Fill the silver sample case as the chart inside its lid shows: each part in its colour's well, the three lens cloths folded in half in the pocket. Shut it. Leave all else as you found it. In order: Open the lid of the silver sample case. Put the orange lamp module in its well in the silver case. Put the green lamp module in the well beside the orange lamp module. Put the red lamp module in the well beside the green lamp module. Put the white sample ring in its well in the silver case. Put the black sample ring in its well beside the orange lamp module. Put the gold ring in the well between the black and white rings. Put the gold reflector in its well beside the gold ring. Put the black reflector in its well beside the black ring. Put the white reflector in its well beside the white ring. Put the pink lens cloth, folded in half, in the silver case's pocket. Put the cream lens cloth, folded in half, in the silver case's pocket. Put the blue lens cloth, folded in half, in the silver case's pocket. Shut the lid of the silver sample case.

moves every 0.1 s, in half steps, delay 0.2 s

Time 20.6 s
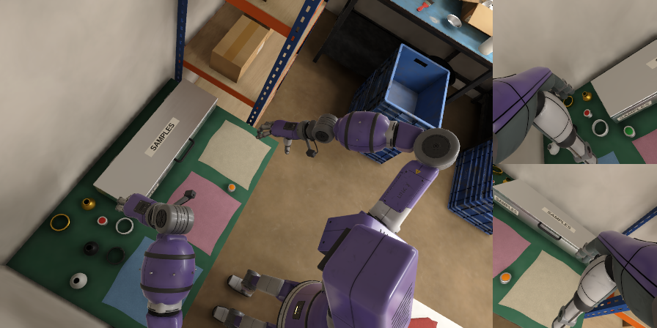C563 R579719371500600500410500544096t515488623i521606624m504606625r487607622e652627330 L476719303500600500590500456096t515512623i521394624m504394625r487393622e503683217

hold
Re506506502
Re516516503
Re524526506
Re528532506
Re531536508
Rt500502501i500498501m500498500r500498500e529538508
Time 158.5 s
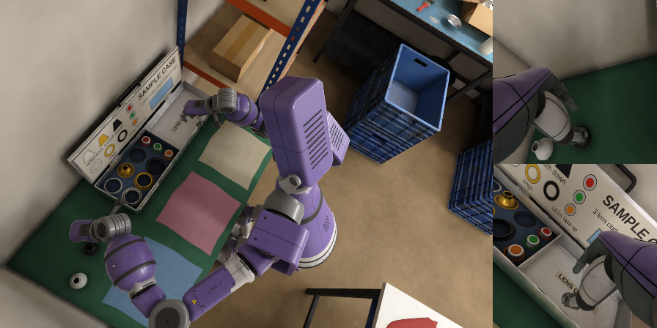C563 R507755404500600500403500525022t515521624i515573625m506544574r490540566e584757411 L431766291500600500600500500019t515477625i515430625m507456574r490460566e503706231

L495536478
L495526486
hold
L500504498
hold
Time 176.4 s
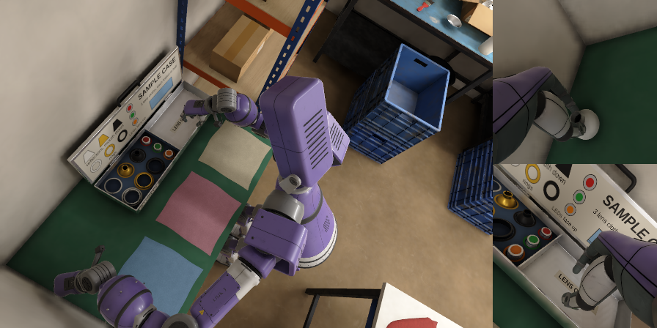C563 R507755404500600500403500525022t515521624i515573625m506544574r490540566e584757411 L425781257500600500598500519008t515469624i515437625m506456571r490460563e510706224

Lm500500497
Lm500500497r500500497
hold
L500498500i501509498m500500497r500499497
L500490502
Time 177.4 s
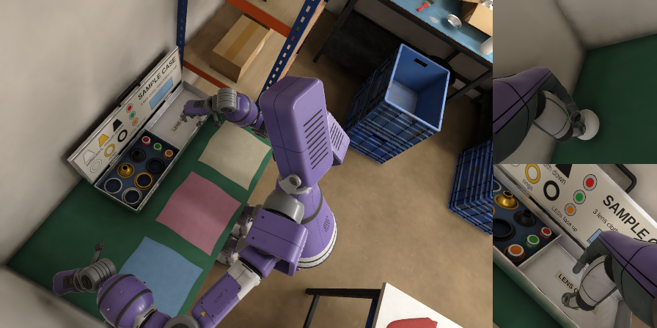C563 R507755404500600500403500525022t515521624i515573625m506544574r490540566e584757411 L425775259500600500598500519007t515469624i515437626m506456564r490458557e510705223

L507460542500502500500
L508474556500504500500
L508486562500504500500
L510494563500504500500
L510498563500504500500
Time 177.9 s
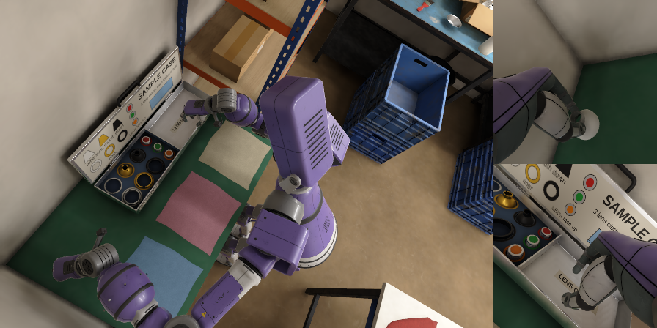C563 R507755404500600500403500525022t515521624i515573625m506544574r490540566e584757411 L427764271499600500599501517008t515469624i515437626m506455563r490458556e508704225

L510496565500506500500
L510496563
L510496565502504498500
L510496563502506500500e476500532
L510496565500506500500
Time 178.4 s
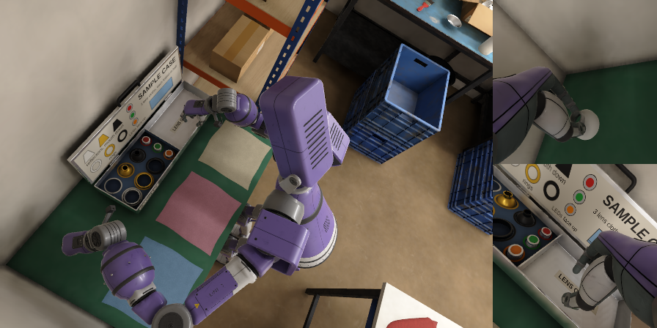C563 R507755404500600500403500525022t515521624i515573625m506544574r490540566e584757411 L430763288500600500599500513008t515469624i515437626m506455563r490458556e502706232

L508496564500504500500
L508498564500504500500
L510496563500504500500
L510496565500506500500
L510496563500506500500
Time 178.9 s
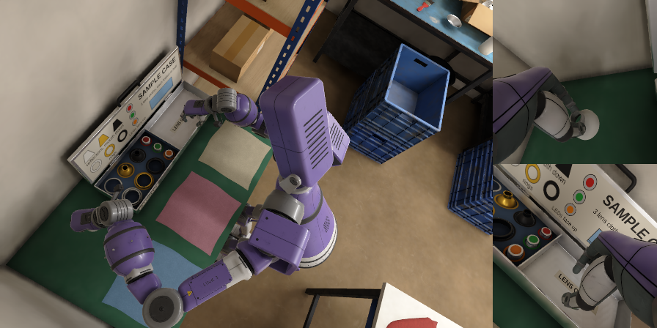C563 R507755404500600500403500525022t515521624i515573625m506544574r490540566e584757411 L433762305500600500600500508008t515469624i515437626m506455563r490458556e496707242

L510496563500504500500
L512498563500502500500
L514500565500502500500
L516500565500502500500
L516502563
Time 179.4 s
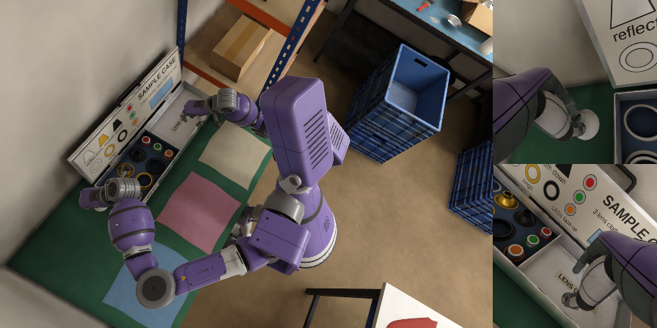C563 R507755404500600500403500525022t515521624i515573625m506544574r490540566e584757411 L436761323500600500600500505008t515469624i515437626m506455563r490458556e491708254

L516504561
L516510559
L511526547
L506540530t502491498r500499500
L503536514
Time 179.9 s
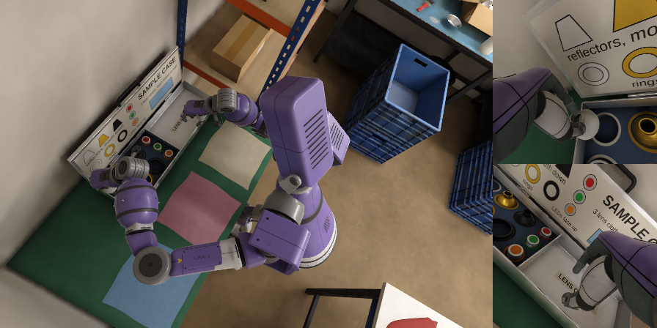C563 R507755404500600500403500525022t515521624i515573625m506544574r490540566e584757411 L439763337500600500600500504008t515469624i515437626m506455563r490458556e488710265

L500526506
L500516502
hold
hold
hold
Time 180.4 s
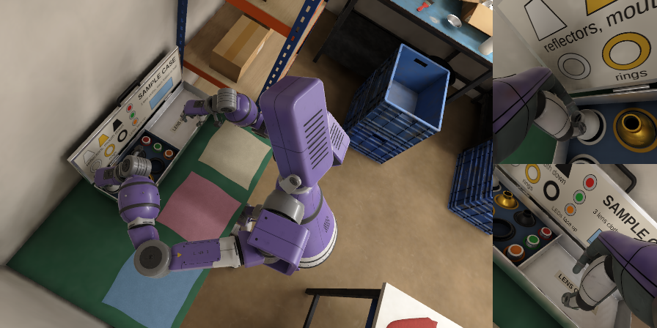C563 R507755404500600500403500525022t515521624i515573625m506544574r490540566e584757411 L440770340500600500600500504008t515469624i515437626m506455563r490457556e488714269

hold
L500502500
L500504500
L500506500
L500508500
L500510500
L500510500
L498510500
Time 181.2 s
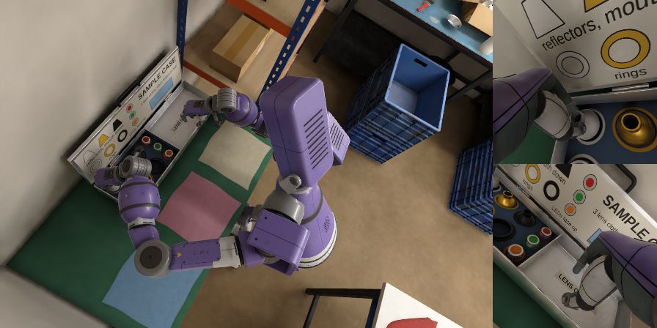C563 R507755404500600500403500525022t515521624i515573625m506544574r490540566e584757411 L440772340500600500600500504008t515469624i515437626m506455563r490457556e488715269

L500510500
L500508500
L500508502
hold
L500504500
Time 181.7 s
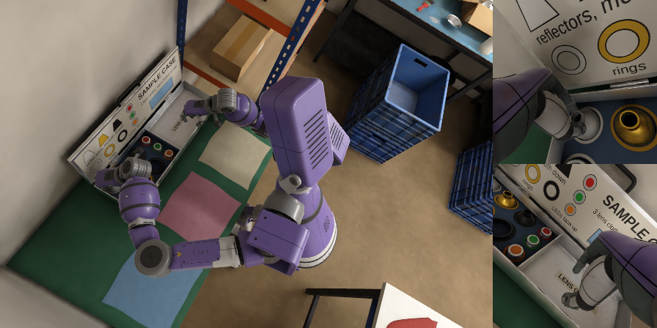C563 R507755404500600500403500525022t515521624i515573625m506544574r490540566e584757411 L440774340500600500600500504008t515469624i515437626m506455563r490457556e489716269

hold
hold
hold
Lt501496499i501505499
Lt500501500i500501500
Li500499500
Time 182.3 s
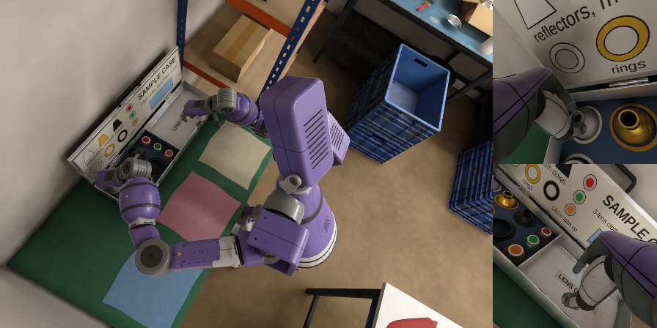C563 R507755404500600500403500525022t515521624i515573625m506544574r490540566e584757411 L440775340500600500600500504008t515469624i515437626m506455563r490457556e489716270

Lt500501500i500498500
Lt500502500i500497500
Lt500503500i500497500
Lt500506500i500495500m500501504r500502504
Lm500502507r500503506
Lm500501509r500503507
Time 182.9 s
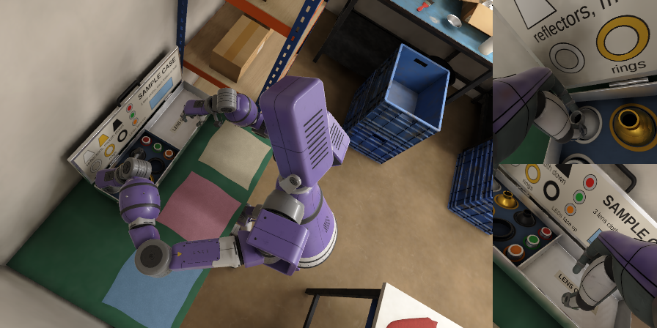C563 R507755404500600500403500525022t515521624i515573625m506544574r490540566e584757411 L440775340500600500600500504015t515474624i515432626m506455564r490457557e489716270

Lr500501506
hold
Lm500500502
Lm500500502r500500501
Lr500500501
hold
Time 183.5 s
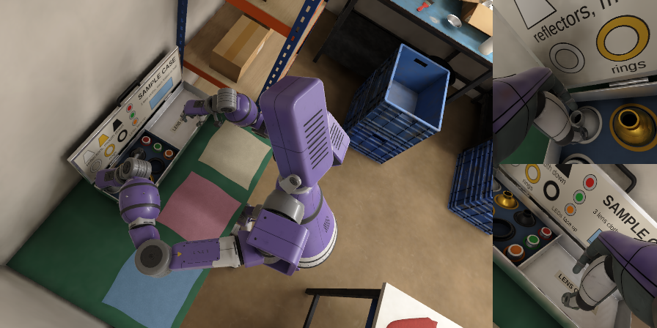C563 R507755404500600500403500525022t515521624i515573625m506544574r490540566e584757411 L440775340500600500600500504019t515477624i515429626m506457574r490460566e489716270

hold
L500488500
L502474500
L506458500500502500500
L514450497500504498500
L534456492500512498500
L555470488500520500500
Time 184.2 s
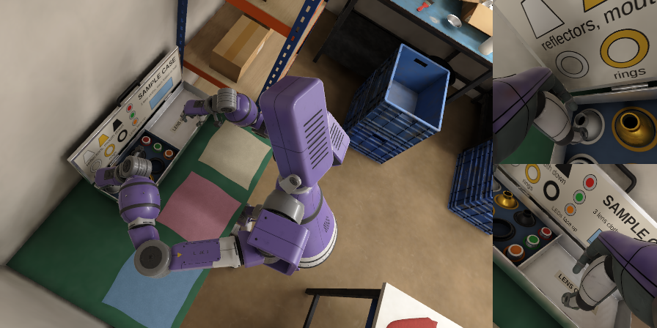C563 R507755404500600500403500525022t515521624i515573625m506544574r490540566e584757411 L440770340500600500600500504019t515477624i515429626m506457574r490460566e488714269

L567482488500524500500
L569488487500524500500
L569494487498524498500e509490459
L571494487498526498500e510488463
L571492487500526498500
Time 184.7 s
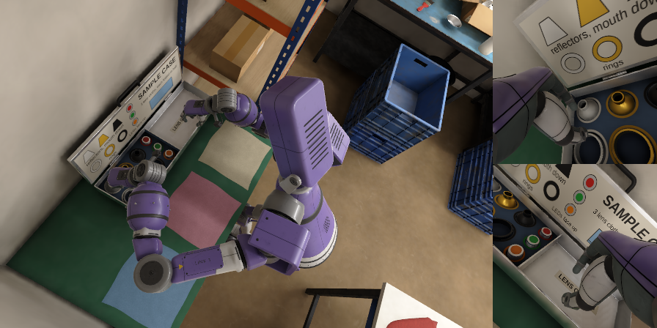C563 R507755404500600500403500525022t515521624i515573625m506544574r490540566e584757411 L456762337499600501599501485019t515477624i515429626m506457574r490460566e490710257

L569494489500526498500
L567496490500524498500
L561496490500522498500
L547496491500518498500
L534496494500512500500
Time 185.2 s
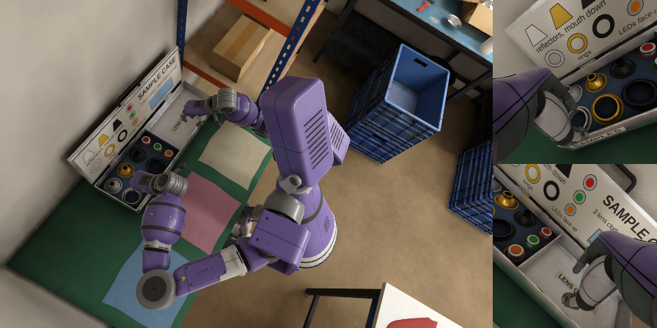C563 R507755404500600500403500525022t515521624i515573625m506544574r490540566e584757411 L475760334500600500593500462019t515477624i515429626m506457574r490460566e493709248

L516498497500506500500
L504500500
hold
hold
B496501500
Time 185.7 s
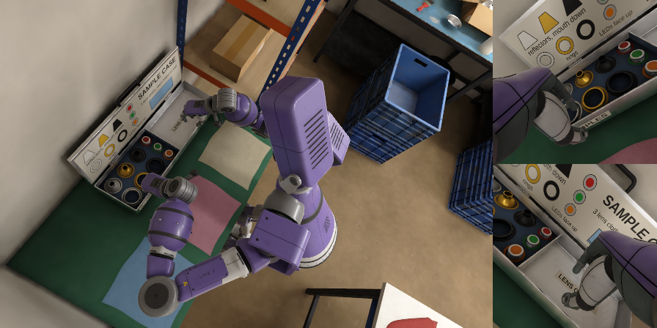C563 R507755404500600500403500525022t515521624i515573625m506544574r490540566e584757411 L481760333500600500589500455019t515477624i515429626m506457574r490460566e494708246

B486505500
B472510500
B459515500
B450518500
B446520501
